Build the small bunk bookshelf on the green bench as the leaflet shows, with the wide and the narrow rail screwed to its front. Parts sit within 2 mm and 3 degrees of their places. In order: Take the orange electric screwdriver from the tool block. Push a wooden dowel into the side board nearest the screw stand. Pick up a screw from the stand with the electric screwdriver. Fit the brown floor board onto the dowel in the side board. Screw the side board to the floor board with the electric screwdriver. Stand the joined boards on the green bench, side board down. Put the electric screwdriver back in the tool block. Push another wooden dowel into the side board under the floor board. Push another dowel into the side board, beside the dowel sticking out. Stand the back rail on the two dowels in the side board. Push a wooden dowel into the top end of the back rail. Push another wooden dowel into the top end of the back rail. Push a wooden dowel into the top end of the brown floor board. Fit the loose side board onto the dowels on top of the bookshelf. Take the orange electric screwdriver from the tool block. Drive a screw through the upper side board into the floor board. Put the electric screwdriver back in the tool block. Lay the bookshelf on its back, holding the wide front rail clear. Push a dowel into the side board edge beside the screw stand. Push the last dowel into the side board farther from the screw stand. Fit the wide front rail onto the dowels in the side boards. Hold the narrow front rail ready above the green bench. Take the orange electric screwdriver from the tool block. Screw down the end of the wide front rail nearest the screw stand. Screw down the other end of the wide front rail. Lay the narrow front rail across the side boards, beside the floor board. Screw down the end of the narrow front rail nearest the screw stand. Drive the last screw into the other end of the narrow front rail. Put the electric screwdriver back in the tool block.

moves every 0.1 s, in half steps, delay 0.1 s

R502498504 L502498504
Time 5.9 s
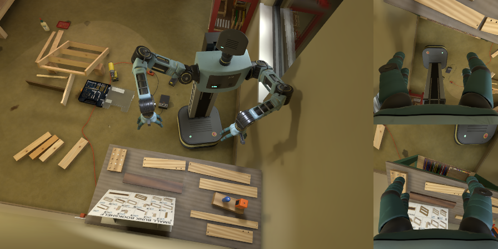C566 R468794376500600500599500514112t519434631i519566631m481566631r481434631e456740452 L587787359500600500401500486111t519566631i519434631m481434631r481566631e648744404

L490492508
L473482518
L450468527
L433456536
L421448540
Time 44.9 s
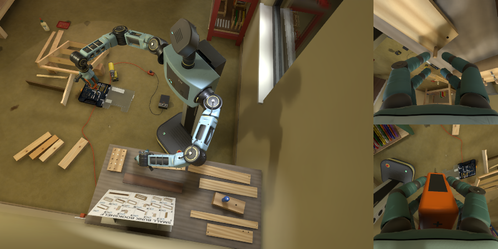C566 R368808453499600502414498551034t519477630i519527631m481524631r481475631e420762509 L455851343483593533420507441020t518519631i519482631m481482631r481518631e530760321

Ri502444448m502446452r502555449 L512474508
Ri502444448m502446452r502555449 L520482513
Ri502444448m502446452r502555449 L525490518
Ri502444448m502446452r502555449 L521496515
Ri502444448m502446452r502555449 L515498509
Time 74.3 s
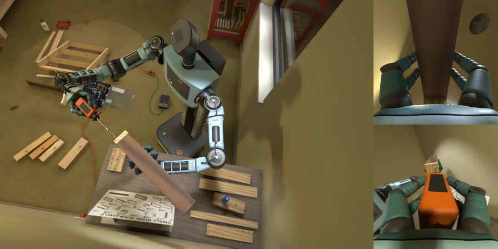C566 R408725361570490430434526430034t519477630i519527631m481524631r481475631e419764448 L470716306481402499568487572056t520535630i519463631m481463631r481535631e554752316

R517492489i503444448m504446453r503555448 Li499563459m499563459r499439459
R518494491i503444448m504446453r503555448 Li499563459m499563459r499439459
R513494495i503444448m504446453r503555448 Li499563459m499563459r499439459
Ri503444448m504446453r503555448 Li499563459m499563459r499439459
R507498501i503444448m504446453r503555448 Li499563459m499563459r499439459
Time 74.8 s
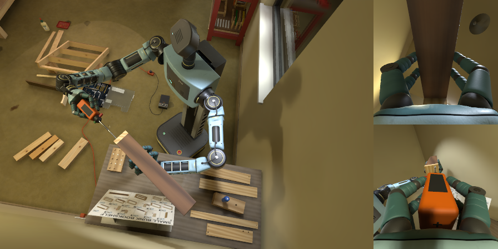C566 R410724358570490430434526430034t519477630i519527631m481524631r481475631e419764446 L470716306481402499568487572056t520535630i519463631m481463631r481535631e555752316

Ri503444448m504446453r503555448 Li499563459m499563459r499439459
Ri503444448m504446453r503555448 Li499563459m499563459r499439459
Ri503444448m504446453r503555448
Ri503444448m504446453r503555448
R502496506i503444448m504446453r503555448
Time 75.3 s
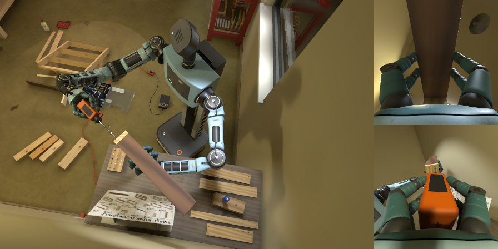C566 R411724357570490430434526430034t519477630i519527631m481524631r481475631e419764446 L470716306481402499568487572056t520535630i519463631m481463631r481535631e554752316

R490498517i503444448m504446453r503555448
R479500528i503444448m504446453r503555448
R481502527i503444448m504446453r503555448
Ri503444448m504446453r503555448
Ri503444448m504446453r503555448
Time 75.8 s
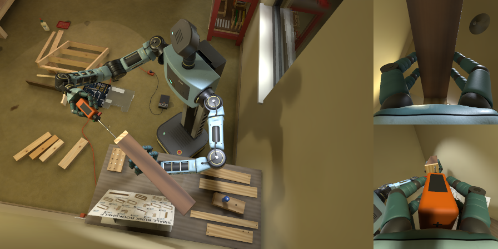C566 R408725360570490430434526430034t519477630i519527631m481524631r481475631e419764448 L470716306481402499568487572056t520535630i519463631m481463631r481535631e554752316

Ri503444448m504446453r503555448
R503496503i503444448m504446453r503555448
Ri503444448m504446453r503555448
Ri503444448m504446453r503555448
R506498504i503444448m504446453r503555448
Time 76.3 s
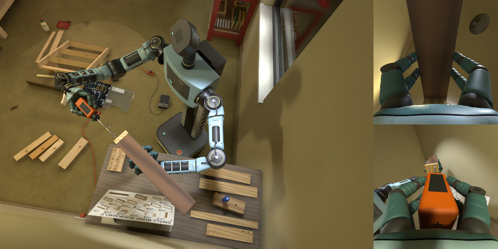C566 R408725360570490430434526430034t519477630i519527631m481524631r481475631e419764448 L470716306481402499568487572056t520535630i519463631m481463631r481535631e554752316

R513498499i503444448m504446453r503555448
R519498494i503444448m504446453r503555448
R523496488i503444448m504446453r503555448
R520496490i503444448m504446453r503555448
Ri503444448m504446453r503555448
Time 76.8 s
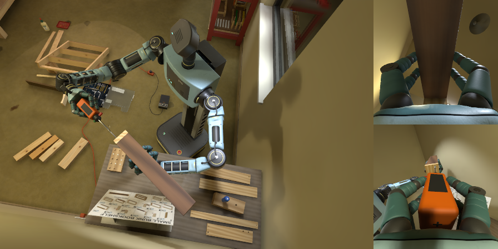C566 R410725358570490430434526430034t519477630i519527631m481524631r481475631e419765447 L470716306481402499568487572056t520535630i519463631m481463631r481535631e554752316

Ri503444448m504446453r503555448
Ri503444448m504446453r503555448
Ri503444448m504446453r503555448
Ri503444448m504446453r503555448
Ri503444448m504446453r503555448
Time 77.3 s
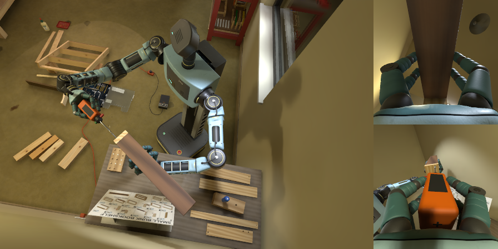C566 R411724358570490430434526430034t519477630i519527631m481524631r481475631e419765447 L470716306481402499568487572056t520535630i519463631m481463631r481535631e554752316

Ri503444448m504446453r503555448
Ri503444448m504446453r503555448
R507496501i503444448m504446453r503555448
R514496497i503444448m504446453r503555448
R520496490i503444448m504446453r503555448
R521494489i503444448m504446453r503555448
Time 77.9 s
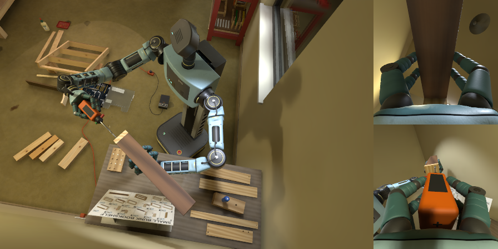C566 R412724357570490430434526430034t519477630i519527631m481524631r481475631e420765446 L470716306481402499568487572056t520535630i519463631m481463631r481535631e554752316

R520494490i503444448m504446453r503555448e510500481
R515494494i503444448m504446453r503555448e508500484
R511496495i503444448m504446453r503555448
Ri503444448m504446453r503555448
Ri503444448m504446453r503555448
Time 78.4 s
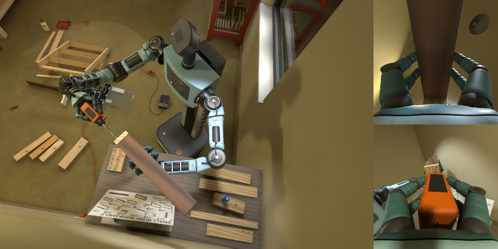C566 R414724354570490429433526430034t519477630i519527631m481524631r481475631e421766444 L470716305481402499568487572056t520535630i519463631m481463631r481535631e555752316

Ri503444448m504446453r503555448
Ri503444448m504446453r503555448
Ri503444448m504446453r503555448 L497496510
Ri503444448m504446453r503555448
Ri503444448m504446453r503555448
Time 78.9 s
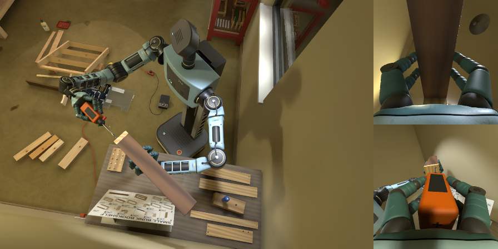C566 R414724354570490429433526430034t519477630i519527631m481524631r481475631e421766444 L470716305481402499568487572056t520535630i519463631m481463631r481535631e555752316

R511496500i503444448m504446453r503555448
R516496496i503444448m504446453r503555448
R517496493i503444448m504446453r503555448
R518496491i503444448m504446453r503555448
R518496491i503444449m504446453r503555448
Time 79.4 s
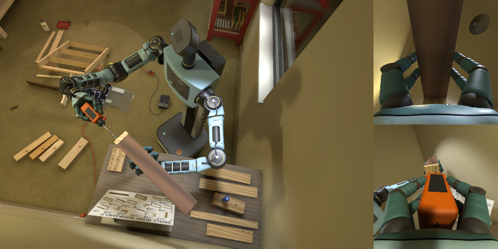C566 R415724354570490429433526430034t519477630i519527631m481524631r481475631e421766444 L471716305482402499567487573056t520535630i519463631m481463631r481535631e555752316

R519496492t499540474i500443453r500555453
R519496492
R519496492
R519496492
R520494492
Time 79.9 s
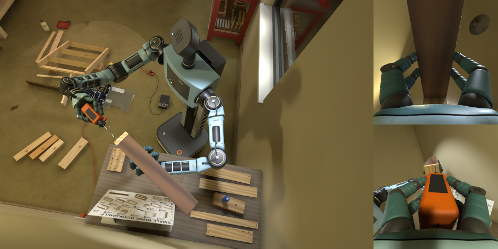C566 R415724353570490429433526431034t519477629i519527631m481524631r481475631e421766444 L471716305482402498567487573056t520535630i519463631m481463631r481535631e555752316

hold
R520494492
R520496492
R520496492
hold
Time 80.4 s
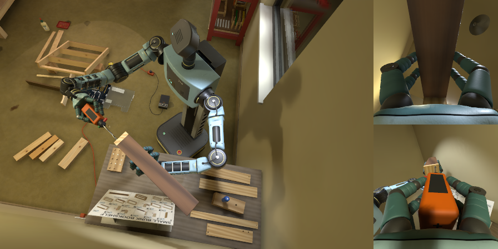C566 R416724352569490429433526431034t519477629i519527631m481524631r481475631e421766443 L471716305482402498567486573056t520535630i519463631m481463631r481535631e555752316

R520496492
hold
R520496492
R521494494
R522494491
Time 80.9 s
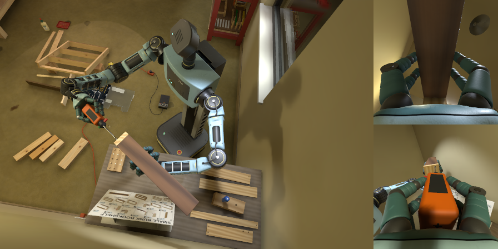C566 R416724352569490429433526431034t519477629i519527631m481525631r481475631e422766443 L471716305482402498567486573056t520535630i519463631m481463631r481535631e555752316

hold
hold
hold
R520496492
R522496491
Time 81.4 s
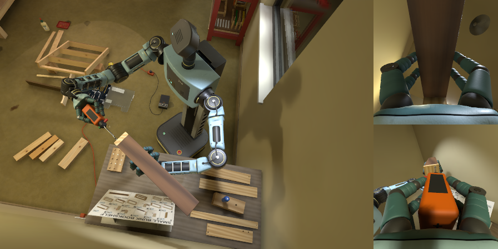C566 R417723352569490429432525431034t519477629i519527631m481525631r481475631e422766443 L471716304482402498567486573056t520535630i519463631m481463631r481535631e555752316

hold
hold
hold
R520494492
R522494491
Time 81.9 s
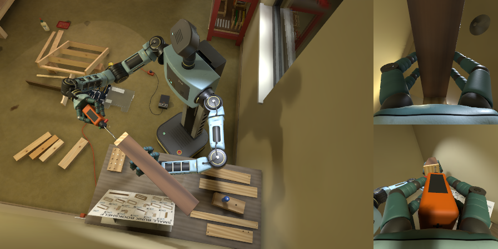C566 R417723351569490429432525431034t519477629i519527631m481525631r481475631e422766443 L471716304482402498567486573056t520535630i519463631m481463631r481535631e555752316

hold
hold
hold
R520496492
R522496491
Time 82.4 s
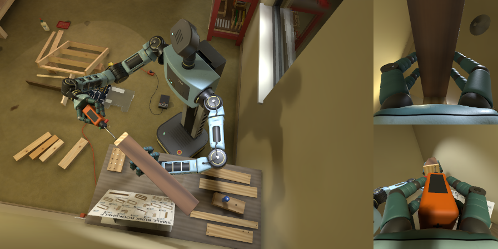C566 R417723351569490429432525431034t518477629i519527631m481525631r481475631e422766443 L471716304482402498567486573056t520535630i519463631m481463631r481535631e556752316

hold
hold
hold
R523496493
R522494491
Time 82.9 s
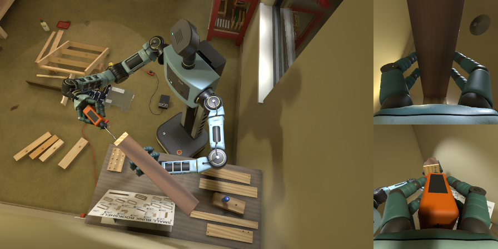C566 R418723351569490428432525431034t518477629i519527631m481525631r481475631e422766443 L471716304482402498567486573056t520535630i519463631m481463631r481535631e556752316

hold
hold
hold
R523496493
hold
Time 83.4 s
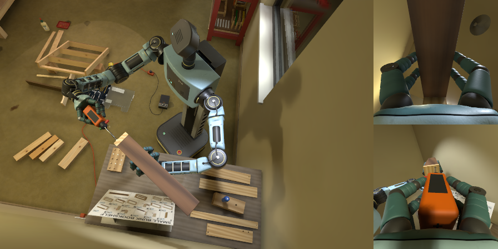C566 R418723350569490428432525431034t518477629i519527631m481525631r481475631e422766442 L471716304482402497566486573056t520535630i519463631m481463631r481535631e556752316

R522496491
hold
hold
hold
hold
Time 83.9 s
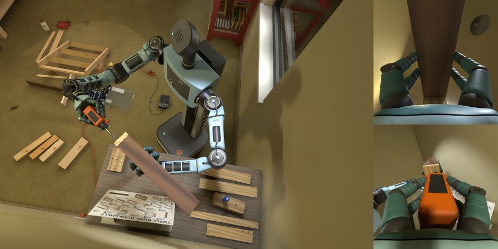C566 R418723350569490428432525431034t518477629i519527631m481525631r481475631e422766442 L471716304482402497566486573056t520535630i519463631m481463631r481535631e556752316

R523494493
hold
R522496491
hold
hold
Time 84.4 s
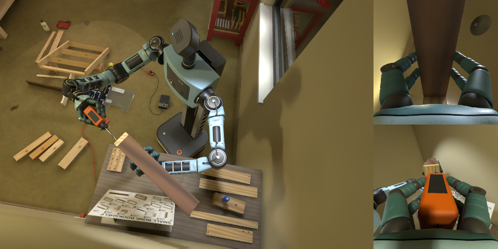C566 R419723350569490428432524431034t518477629i519527631m481525631r481475631e422766442 L471716304481402497566485573056t520535630i519463631m481463631r481535631e556752316

hold
R522494491
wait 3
R524496490
R526496489
R529494486
R531494485
hold
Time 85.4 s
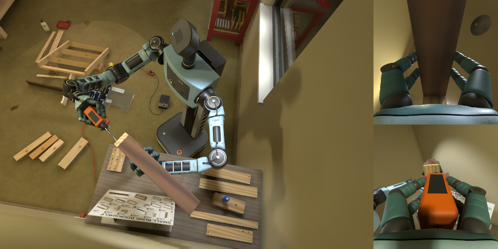C566 R419723349569489428432524431034t518477629i519527630m481525631r481475631e423766442 L471716304481402497566485573056t521536630i519463631m481463631r481535631e556752316

hold
Rt500539477m500445453
hold
hold
R507498506
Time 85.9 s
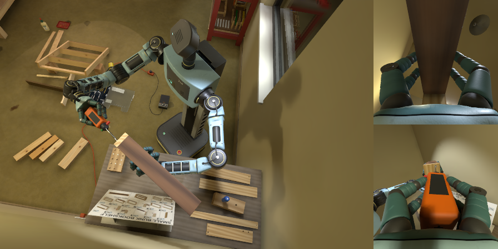C566 R420723348569489428433526431033t519478628i519527630m481525631r481476631e423766441 L471716304482402498567487573056t520536630i519463631m481463631r481535631e555752316

R493502520503494501500
R476504536
R461506548502494499500
R453506554502496499500
R458504550
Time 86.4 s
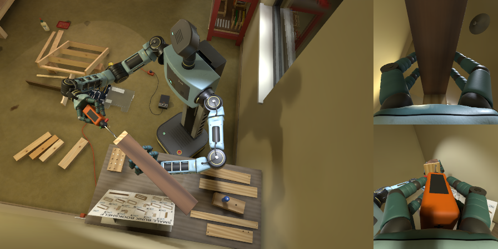C566 R415724354571490430435527429033t519478628i519527630m481525631r481476631e421765444 L470716306481402499568487572056t520535630i519463631m481463631r481535631e554752316

R473500535502498499500
R489498520
hold
hold
hold
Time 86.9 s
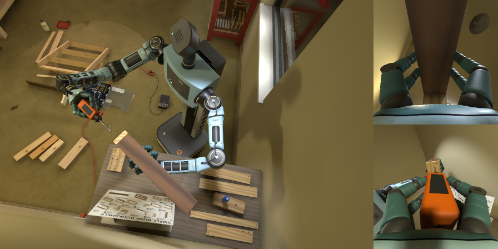C566 R410725359572490431436528429033t519478628i519527630m481525631r481476631e420764446 L470716306481402499568487572056t520535630i519463631m481463631r481535631e554752316

hold
L511512500496496491500
L519532494492492481500
L529556491489486472500
L532570487486482467500
L526580489485478463500
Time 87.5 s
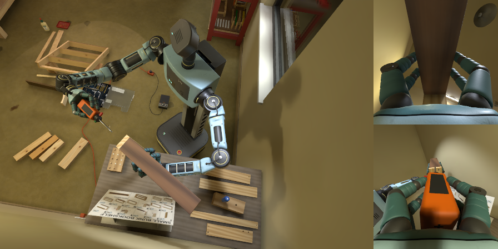C566 R410725359572490431436528429033t519478628i519527630m481525631r481476631e420764446 L473725304468405503561482577056t520535630i519463631m481463631r481535631e563753317

L517586495484478461500
L508590499485476463500
L503594503485476463500e525504507
L498596505485476463500e517506506
L492596507485474463500e512502504
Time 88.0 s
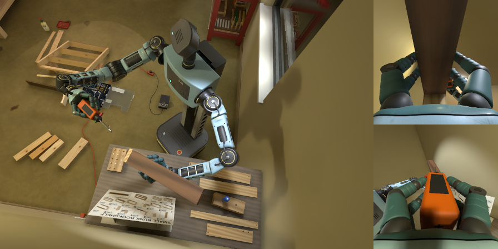C566 R410725359572490431436528429033t519478628i519527630m481525631r481476631e420764446 L475746303443418504540477589056t520535630i519463631m481463631r481535631e571754319

L489598509487474462500
L486598512487474462500
L483600516487474462500
L479598517487474462500
L477598518489476461500
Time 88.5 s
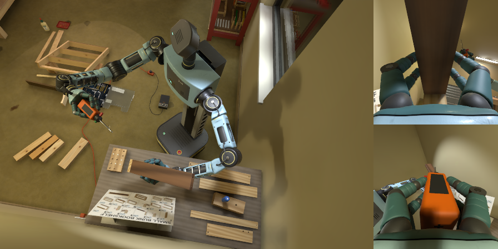C566 R410725359572490431436528429033t519478628i519527630m481525631r481476631e420764446 L471769304422437498515478597056t520535630i519463631m481463631r481535631e573756320

L476598521489476461500
L477596522489476461500
R502498506 L475596523490476459500
L475594523492476458500
L475592523493478457500e480512497
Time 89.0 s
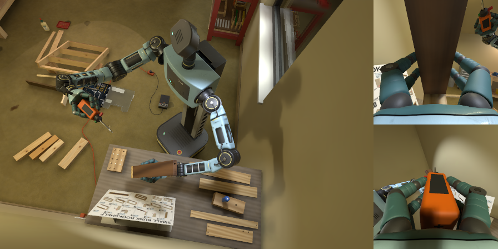C566 R410725359572490431436528429033t519478628i519527630m481525631r481476631e420764446 L465791308409461486491485599056t520535630i519463631m481463631r481535631e571760320

L476588525495478457500
L477586524497480456500
L478582526499482455500
L482580525499482455500
L485576526502484456500
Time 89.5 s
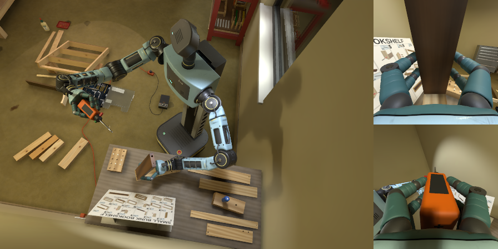C566 R410725359572490431436528429033t519478628i519527630m481525631r481476631e420764446 L459813312405493471471495596056t520535630i519463631m481463631r481535631e567763320

L486578525502484458500
L490578519504490468500
L494576513503494480500
L499552507
L502526504
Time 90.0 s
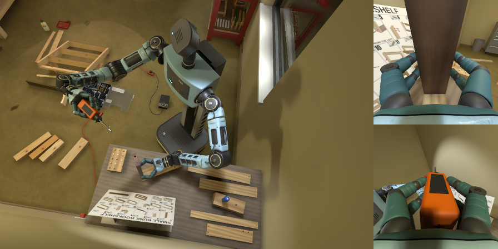C566 R410725359572490431436528429033t519478628i519527630m481525631r481476631e420764446 L457828314407509465465499594056t520535630i519463631m481463631r481535631e561769321

hold
hold
L502496504501500497500
hold
hold
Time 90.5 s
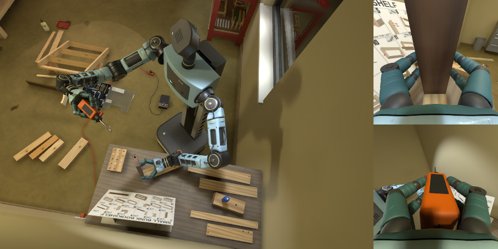C566 R410725359572490431436528429033t519478628i519527630m481525631r481476631e420764446 L458829314407510465465499594056t520535630i519463631m481463631r481535631e561769321

hold
hold
hold
L501496502
Le490496497
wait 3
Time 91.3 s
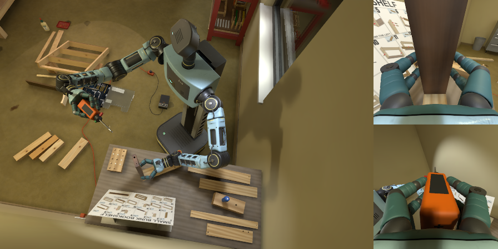C566 R410725359572490431436528429033t519478628i519527630m481525631r481476631e420764446 L457829314407510465465499594056t520535630i519463631m481463631r481535631e560768320

hold
L503512501500500496500
L503524501
L503530501502500495500
L502524504
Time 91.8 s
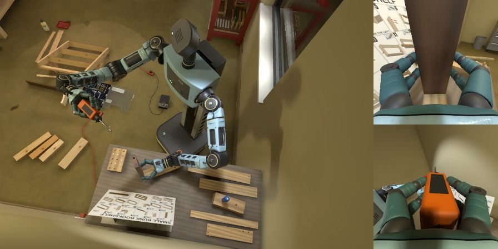C566 R410725359572490431436528429033t519478628i519527630m481525631r481476631e420764446 L458833314407512465465499594056t520535630i519463631m481463631r481535631e559770321

L502512504501500497500
L502504504
hold
hold
hold
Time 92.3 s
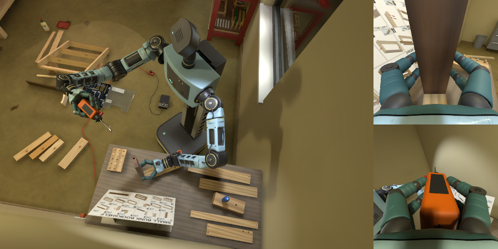C566 R410725359572490431436528429033t519478628i519527630m481525631r481476631e420764446 L457834314407512465465499594056t520535630i519463631m481463631r481535631e558771321

L501498502
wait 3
L503500501500500500500t499471492i499545483m499545483r499456483
Lt500495499i500508499m500508499r500492499
Lt500502500i500498500m500498500r500502500
Lt500503500i500496500m500496500r500503500
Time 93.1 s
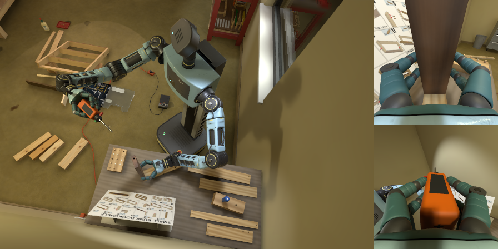C566 R410725359572490431436528429033t519478628i519527630m481525631r481476631e420764446 L457834314407512465465499594059t520537630i519462631m481461631r481537631e558771321

Lt500507500i500493500m500493500r500508500
L501498502t499514501i500487500m500487500r500514500
Lt499511501i500491500m500491500r500511500
Lt499505501i500495500m500495500r500506500
hold
